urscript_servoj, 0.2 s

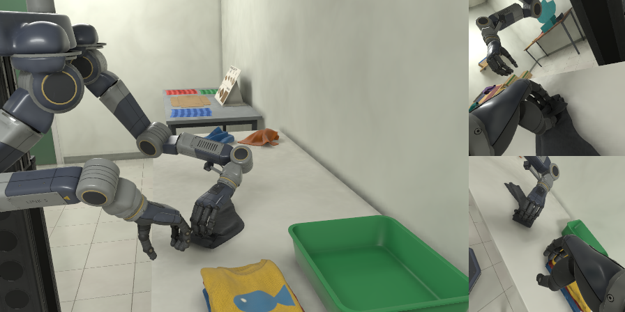R joints -29 -43 58 125 68 -69 -51, 280 -283 917, 8 5 -100, 85 53 9, 41, tips 15 19 124, 21 75 125, 4 75 125, -12 76 122, -27 78 110. L joints -6 41 -35 44 72 -97 -109, 388 -57 829, -20 -19 -96, 71 65 -27, 34, tips 15 -22 124, 21 -72 125, 4 -70 125, -12 -69 121, -28 -72 109. Torso joints 650. Base. Camera 300 -1071 1377, 17 94 -31, 98 -18 -1
servoj([-0.5115, -0.7566, 1.0146, 2.1889, 1.1847, -1.1975, -0.8893]) # right
rq_move(146) # right
set_thumb([0.015, 0.019, 0.124]) # right
set_index([0.021, 0.075, 0.125]) # right
set_middle([0.004, 0.075, 0.125]) # right
set_ring([-0.012, 0.076, 0.122]) # right
set_little([-0.027, 0.078, 0.110]) # right
servoj([-0.1109, 0.7095, -0.6056, 0.7666, 1.2590, -1.6999, -1.9024]) # left
rq_move(165) # left
set_thumb([0.015, -0.022, 0.124]) # left
set_index([0.021, -0.072, 0.125]) # left
set_middle([0.004, -0.070, 0.125]) # left
set_ring([-0.012, -0.069, 0.121]) # left
set_little([-0.028, -0.072, 0.109]) # left
set_torso([0.650])
set_base([0.000, 0.000, 0.0000])

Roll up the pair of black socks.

rq_move(144) # right
set_ring([-0.012, 0.075, 0.122]) # right
set_little([-0.027, 0.077, 0.110]) # right
servoj([-0.0975, 0.6982, -0.6302, 0.8299, 1.2081, -1.6814, -1.8654]) # left
rq_move(164) # left
set_index([0.021, -0.071, 0.125]) # left
set_middle([0.004, -0.071, 0.125]) # left
set_ring([-0.013, -0.071, 0.121]) # left
set_little([-0.028, -0.073, 0.109]) # left
set_base([0.000, 0.000, 0.0001])
